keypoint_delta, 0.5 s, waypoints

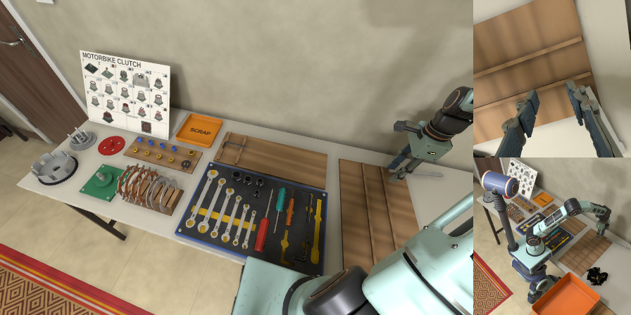R 539 588 390, -1 100 -1, 32 1 95, 46. Base. Camera 679, 0 80 61, 100 0 0

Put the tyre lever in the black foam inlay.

R666506539519500498485500505 B500500500
